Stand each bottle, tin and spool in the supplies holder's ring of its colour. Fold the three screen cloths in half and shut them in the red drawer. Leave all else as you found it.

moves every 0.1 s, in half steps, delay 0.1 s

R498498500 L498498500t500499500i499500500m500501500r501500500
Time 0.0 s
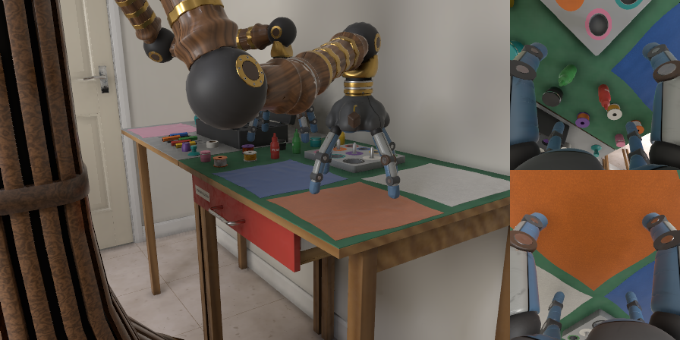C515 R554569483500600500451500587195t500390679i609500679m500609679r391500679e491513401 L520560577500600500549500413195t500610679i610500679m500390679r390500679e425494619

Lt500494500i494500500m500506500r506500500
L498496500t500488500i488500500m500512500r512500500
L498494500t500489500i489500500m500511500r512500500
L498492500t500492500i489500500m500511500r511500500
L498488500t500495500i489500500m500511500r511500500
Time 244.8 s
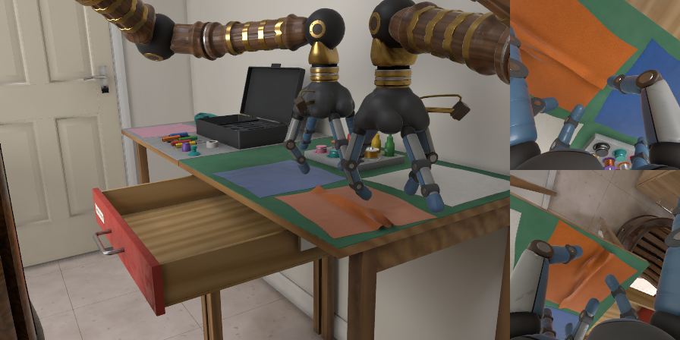C515 R559562441500600499402500480064t500458679i646500658m500541679r355500658e579504339 L537562486500600500402500479064t500542679i644500659m500458679r356500660e442491528

R499502498 L499502498
R499504498 L499502498
R497504500 L499504498500502500500
R497502500 L499504498
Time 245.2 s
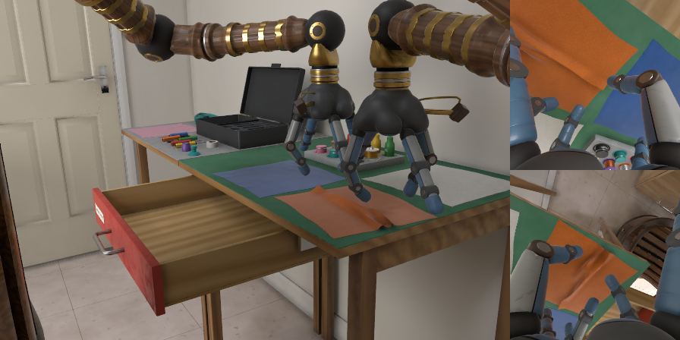C515 R559563441500600499402500479064t500458679i646500658m500541679r355500657e578504339 L537563486500600500402500479064t500542679i644500659m500458679r356500660e442491528

R497502500500502500500 L499504498
R496504498
R496504498 L499502498
R499504498 L500504500500502500500
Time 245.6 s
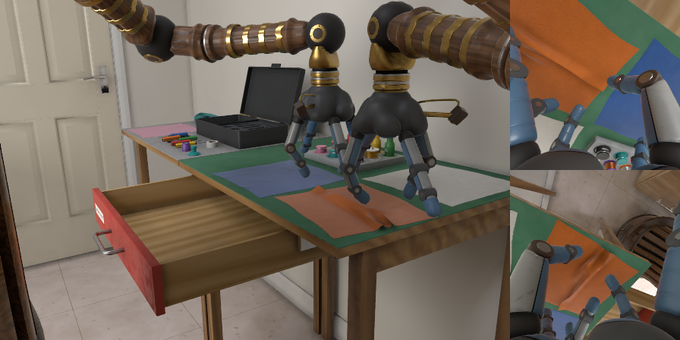C515 R559564441500600499402500480064t500458679i646500658m500541679r355500657e578505339 L537564486500600500402500480064t500542679i644500659m500458679r356500660e442492528

R499504498 L500504500
R499504498 L499504498
R496504498502502499500 L497504500
R496504498 L497504500
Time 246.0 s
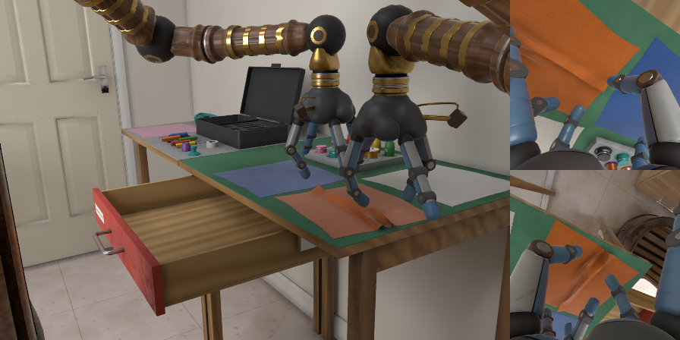C515 R558565441500600499402500480064t500458679i646500658m500541679r355500657e578505339 L537565486500600500402500481064t500542679i644500659m500458679r356500660e442492528

R497504500 L499504498
R497504500 L500504500502502499500
R496504498 L500504500
R497504497501502502500 L499504498
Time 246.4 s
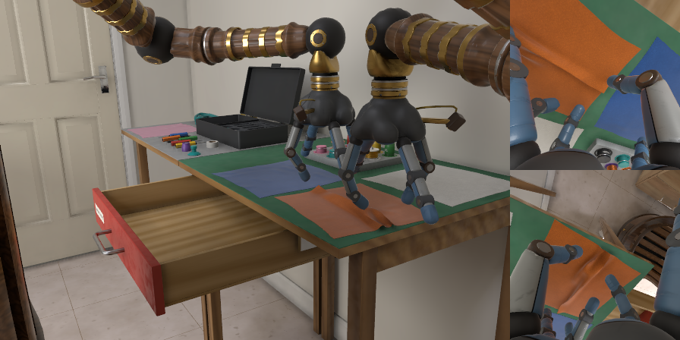C515 R558567441500600500402500481064t500458679i646500658m500541679r355500657e577506339 L537567486500600500402500481064t500542679i644500659m500458679r356500660e441492528

R499504498 L499504498
R497504500 L499504498500502500500
R496504498 L499504498
R496504498 L497504500
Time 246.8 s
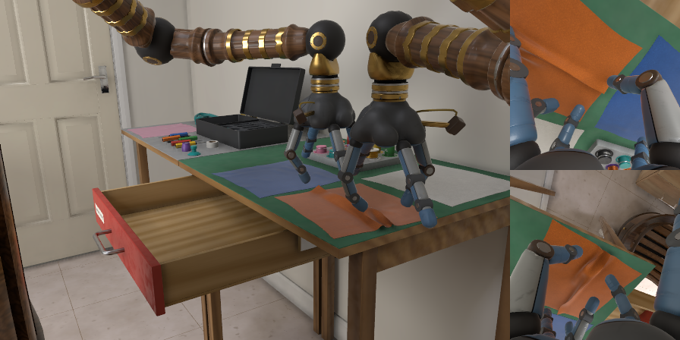C515 R558568441500600500402500482064t500458679i646500658m500541679r355500657e577507338 L538568487500600500402500482064t500542679i644500659m500458679r356500660e441493527

R499504498500502500500 L497504500
R499504498 L499504498
R496504498 L499504498500502500500
R496504498 L499504498
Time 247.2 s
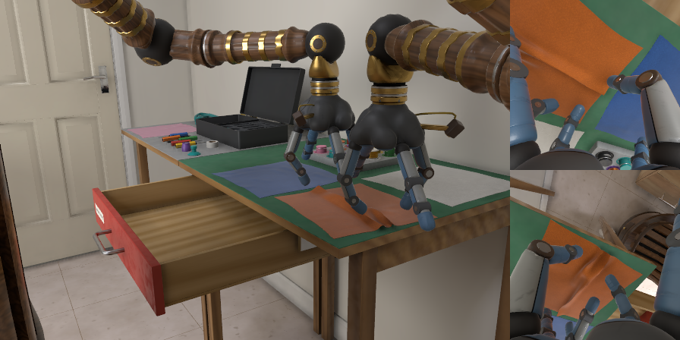C515 R557569441500600500401500483064t500458679i646500658m500541679r355500657e576508338 L537569487500600500402500482064t500542679i644500659m500458679r356500660e441494527

R497504500 L500502500
R499504498 L500502500
R499504498500502500500 L499504498
R497502500 L499504498500502500500
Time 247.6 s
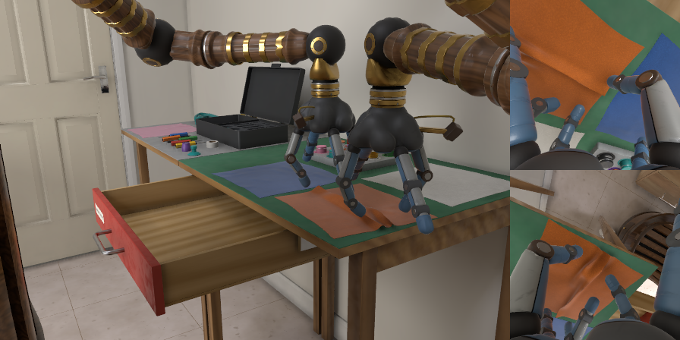C515 R557570441500600500401500483064t500458679i646500658m500541679r355500657e576508338 L538570487500600500401500483064t500542679i644500659m500458679r356500660e441494527

R496502498 L499504498
R497504497 L499504498
R499504498 L497504500e506494501
R497504500 L498502501e506494501
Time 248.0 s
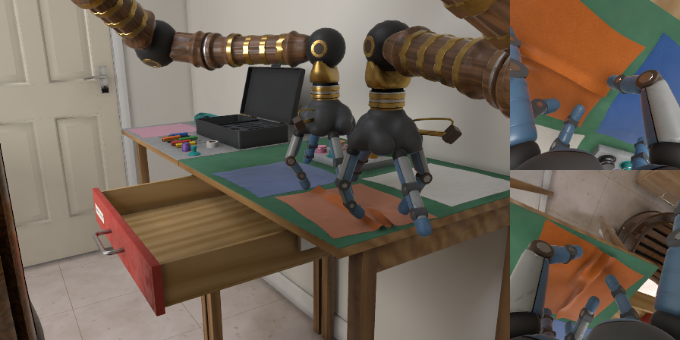C515 R557571441499600500401499484064t500458679i646500658m500541679r355500657e575509338 L538571487500600500401500484064t500542679i644500659m500458679r356500660e441494527

R497504500500502500500 L500502500
L499504498
R499502498 L499502498
L499502498
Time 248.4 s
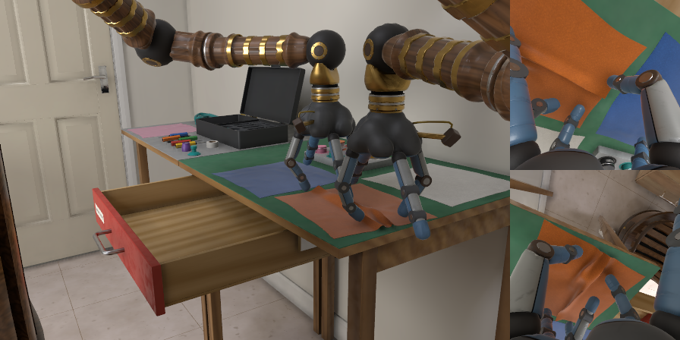C515 R557572441499600500401499485064t500458679i646500658m500541679r355500657e575509338 L538572487500600500401500484064t500542679i644500659m500458679r356500660e441494527

R497502500
R497502500 L499500498
L500500500
R497500497
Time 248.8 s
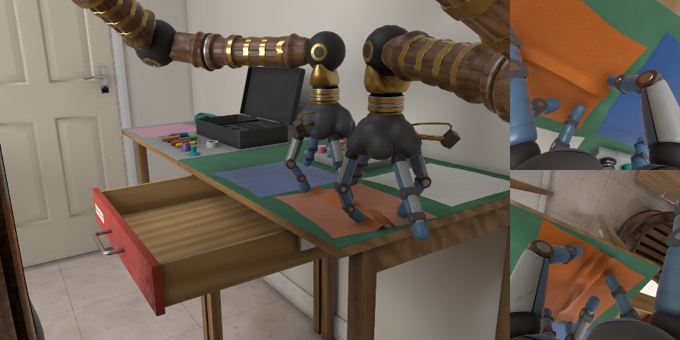C515 R556573441499600500401499485064t500458679i646500658m500541679r355500657e575510338 L538573487500600500401500484064t500542679i644500659m500458679r356500660e441494527

L499500498
hold
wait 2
R499500498 L499500498
R499502498 L499502498
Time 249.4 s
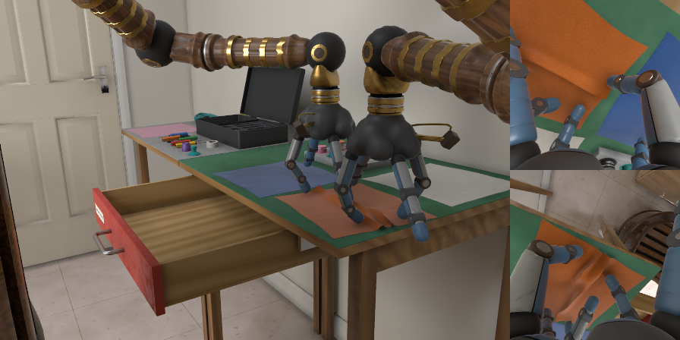C515 R556573441499600500401499485064t500458679i646500658m500541679r355500657e575510338 L538573487500600500401500484064t500542679i644500659m500458679r356500660e441494526

R499504498 L499502498
L497502500
R499502498 L497502500
L499502498
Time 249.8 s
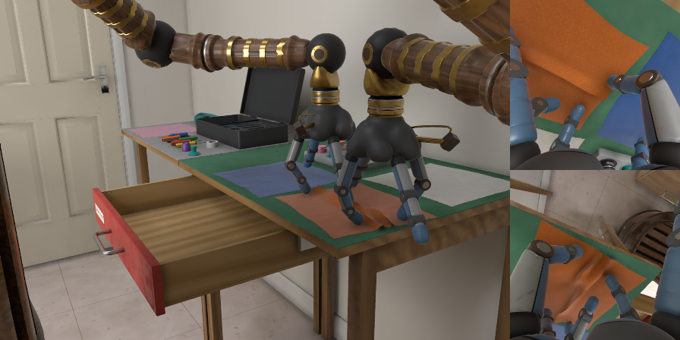C515 R556574441499600500401499485064t500458679i646500658m500541679r355500657e574510338 L538574487500600500401500484064t500542679i644500659m500458679r356500660e441495526

hold
R499502498
L499500498500502500500
L499502498
Lt500501500
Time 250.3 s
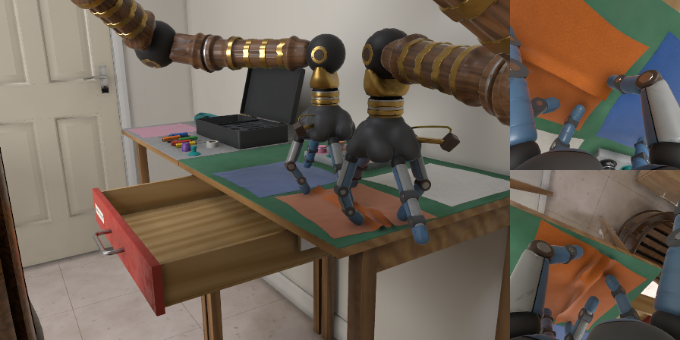C515 R556574441500600500401500485064t500458679i646500658m500542679r355500657e574510338 L538574487500600500401500485064t500542679i644500659m500458679r356500660e441495526

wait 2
Rm500501500
Rt500499501 Lm501499501
hold
Rm501501500 Lt500500501
R497502500500500500500t500505500m500495500 Lt500496500i502500498m501504500r498500498
Lm501505500
Rt500506500 L499500498t500495500
Rt500500499m500495500 Lt500495500m500506500
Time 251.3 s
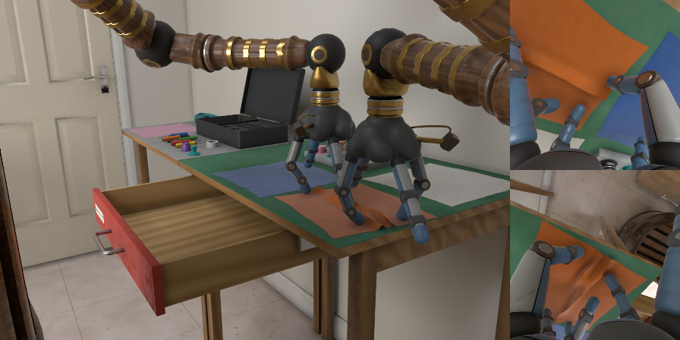C515 R556574441500600500401500485061t500460679i646500658m500540679r355500657e574510338 L538574487500600500401500485062t500541679i644500660m500459679r357500660e441495526

Rm500495500 L496502498t500495500m500499500
Rm500495500 Lt500494500
Rm500495500 Lt500495500
Rt500499500m500495500 Lt500494500
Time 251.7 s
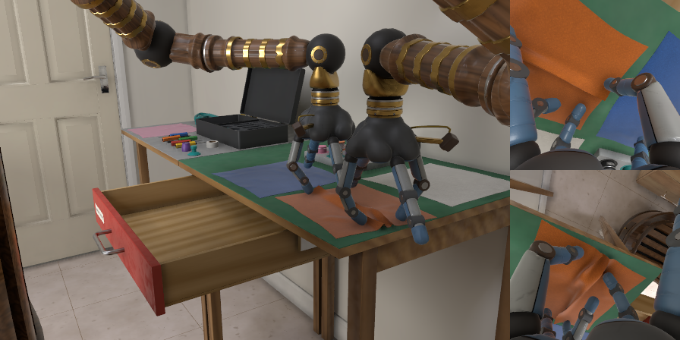C515 R556574441500600500401500485055t500460679i646500658m500535679r355500657e574510338 L538574487500600500401500485054t500534679i643500660m500461679r357500661e441495526

R502504499m500495500 Lt500495498i502500498m500508498
Rt500501500m500498499 Lt500486493i499500501m500521492r501500500
Rt500509497i498500502m500486494r502500503 L502502499t500480489i496500504m500532485r504500503
Rt500518493i494500505m500474487r505500504 Lt500481490i493500506m500528485r507500505
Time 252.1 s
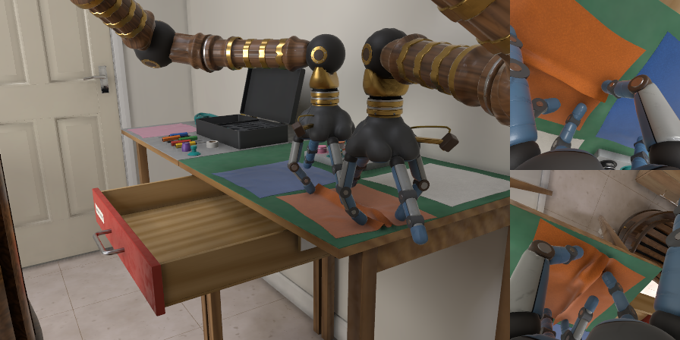C515 R556574441499600500401499485054t500459678i646500658m500533679r355500657e574510338 L537574487500600500401500485046t500529678i643500660m500464678r358500661e441495526

R497502497t500522490i492500507m500469482r508500506 Li491500507m500517491r505500504
R499496498t500516493i492500506m500479488r508500506 Lt500513510i507500494m500482513r488500490
Ri492500506m500489495r508500506 Lt500514511m500481515
Rt500504500i492500506m500497501r508500505 Lt500507508m500486511
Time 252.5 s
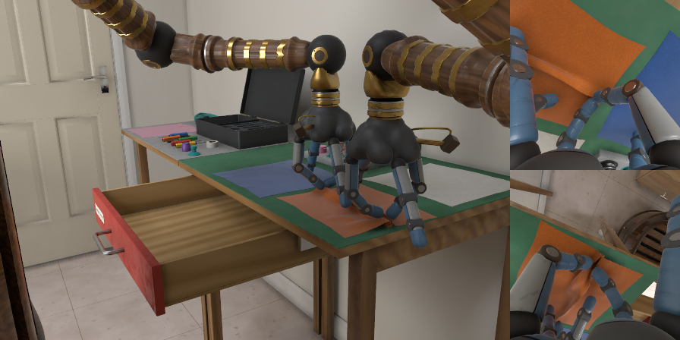C515 R556575441500600500401500485001t500482669i639500664m500502663r362500663e574510338 L538575487500600500401500485003t500512671i637500666m500490668r366500667e441495526

Rt500504500i492500505m500496501r508500505 Lt500493502m500499503
Rt500509498i492500505m500492499r508500505 Lt500487501m500503501
Rt500511497i494500504m500490497r507500504 Lt500491499i501500499m500505500
Rt500494507i500500499m500519514r499500500 Lm500505500
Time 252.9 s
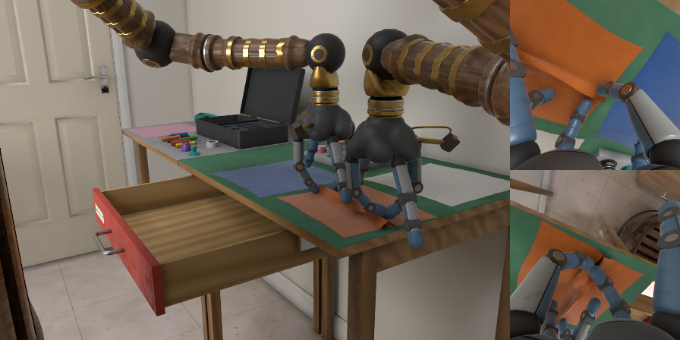C515 R556575441500600500401500485000t500485671i628500671m500498665r372500670e574510338 L537574487499600500401499485020t500516681i645500658m500477679r356500660e441495526

Rt500503506i519500485m500516513r480500486 Lt500499499m500505500
Rt500508504i520500485m500512510 Lm500505500
Rt500511501m500501503 Lm500505500
Rt500503500m500496501 Lm500506500
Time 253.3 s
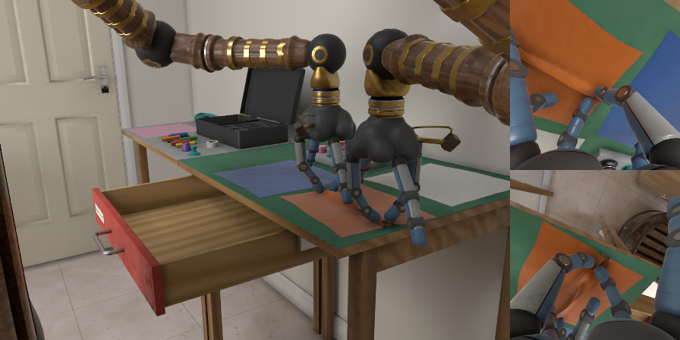C515 R557574441500600500401500485006t500487679i641500662m500513678r359500661e574510338 L538574487500600500401500485009t500511679i645500659m500482679r356500660e442495526

Rm500496500 Lt500493496i500500499m500510494r499500499
Rm500495500 Lt500484491i497500502m500522486r502500502
Rm500494502 Lt500478486i494500505m500530478r506500505
Rm500494502 Lt500481488i494500505r509500507
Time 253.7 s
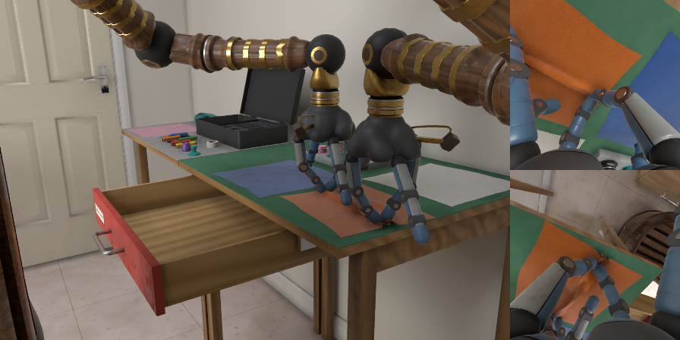C515 R556574441500600500401500485000t500490679i646500657m500509679r354500658e574510338 L538575487500600500401500485000t500505676i641500662m500492675r357500660e441495526

Rt500510495i498500502m499488491r502500502 Li495500504r509500506
Rt500520489i494500505m499476480r507500506 Lt500482487i495500503r506500504
Rt500525484i492500507m500469471r508500506 Li496500503r502500501
Ri492500506m499467473r508500506 Li497500502
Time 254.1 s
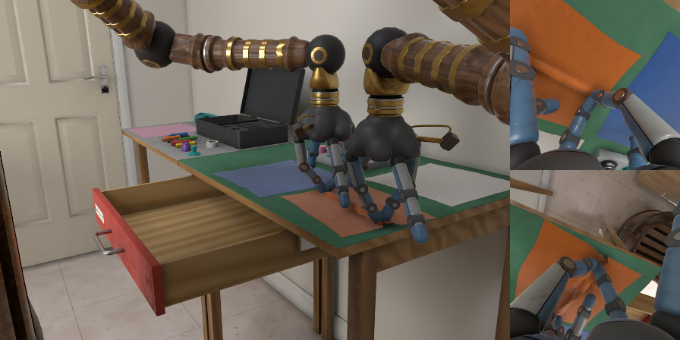C515 R556574441499600500401499485000t500493678i644500659m501506680r356500660e574510338 L538575487500600500401500485000t500505676i632500669m500492675r372500672e441495526

Ri492500506r508500506 Li496500503r497500498
Ri492500506r508500505 Li498500501
Ri492500505r508500505
Ri492500505r508500505
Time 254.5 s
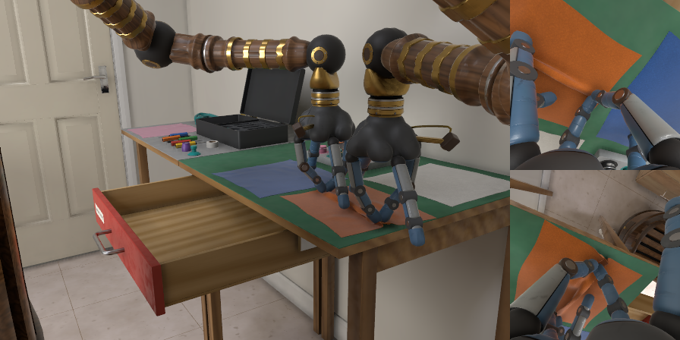C515 R556574441499600500401499485000t500494677i634500667m501507679r367500667e574510338 L538575487500600500401500485000t500505676i628500672m499492675r375500674e441495526

Ri493500504r508500505 Li497500502
Ri492500504r509500505 Li495500503
Ri493500504r509500504 Li496500502
Ri494500503r507500504 Li499500500
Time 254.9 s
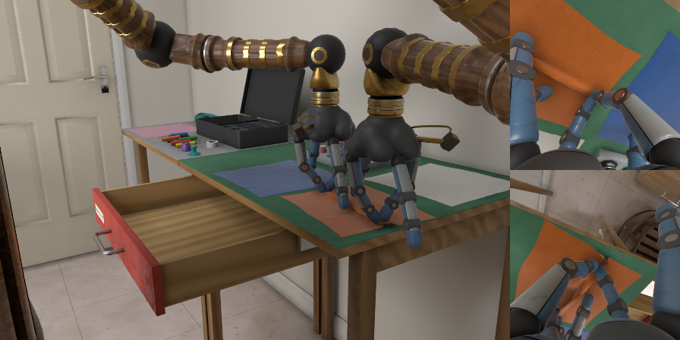C515 R556574441499600500401499485000t500494677i624500673m501507679r377500673e574510338 L538575487500600500401500485000t500505676i626500673m499492675r375500673e441495526

Ri495500502 Li498500501
Li497500502
R500498497i497500501 L499496498i496500502
R500494497r501500500 L499492498i498500501
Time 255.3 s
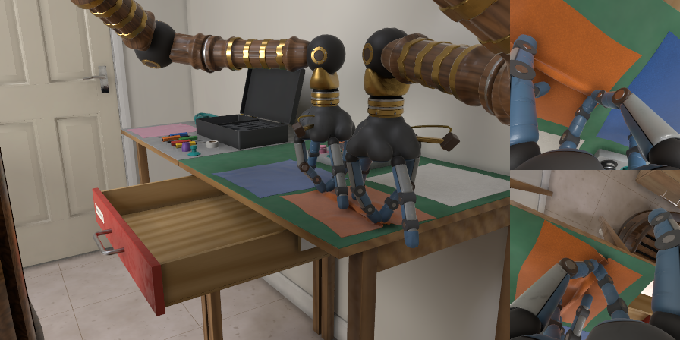C515 R556574441499600500401499485000t500494677i617500676m501507679r384500677e574510338 L538575487500600500401500485000t500505676i623500674m499492675r375500673e441495526

R499490498 L499486498
R499484498 L499484498i499500500
R499482498 L499484498
R500486500 L499486498t500500503i526500482m501498504r479500484
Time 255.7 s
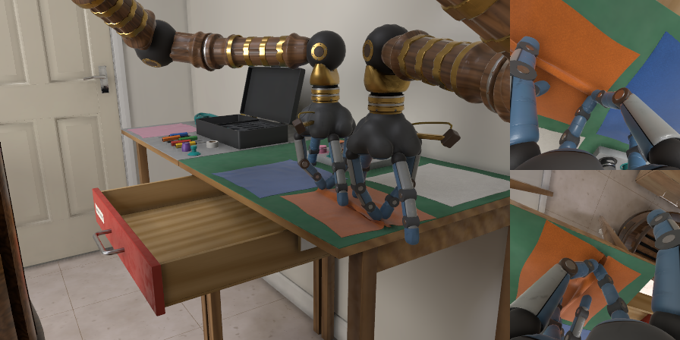C515 R556572441500600500401500485000t500494677i616500677m501507679r385500677e575509338 L538572487500600500401500485000t500505676i620500676m499492675r375500673e441494527

hold
R499498498 Lt500500501m500501502r484500487
R499498498t500518488i496500502m500470477r504500501 Lt500501499m500503500r495500495
Rt500511491i501500500m500478482r499500500 L499498498t500508500m500497500r498500498
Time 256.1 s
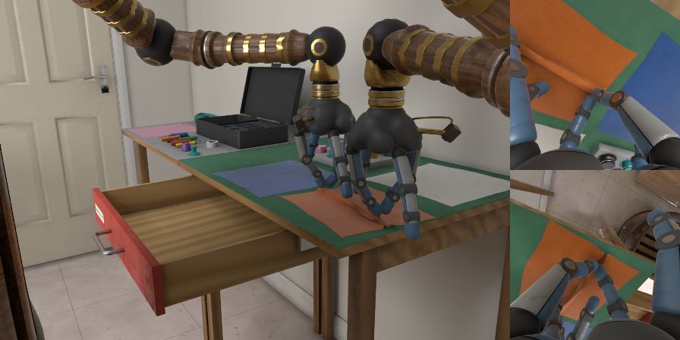C515 R557571441500600500401500485000t500494677i616500677m501507679r385500677e575509338 L538571487500600500401500485000t500506680i644500659m500489679r356500659e441494527

Rt500490498i515500493m499505497r485500492 Lt500510500m500490500
Rt500472501i523500486m499527500r480500489 Lt500517501m500485500
Rt500465503i522500485m499537502r478500487 Lt500517500m500482500
Ri518500486r481500486 Lt500516499m500481500
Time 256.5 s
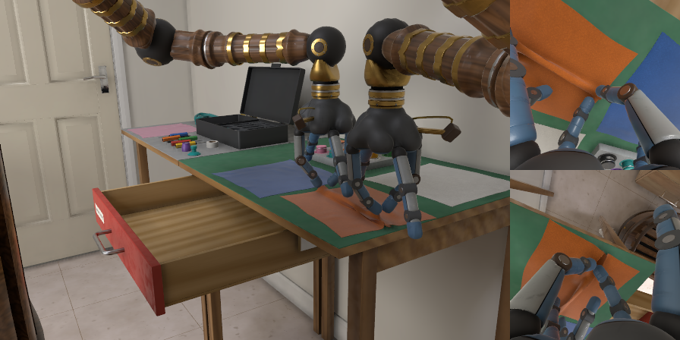C515 R557571441500600500401500485010t500483676i628500671m500513677r374500672e575509338 L538571487500600500401500485016t500518680i646500658m500482679r354500657e442494527

Rt500487501i510500492m500516501r487500490 Lt500517499m500481500
Rt500496500i506500496r495500495
Rr495500496
Rr498500498
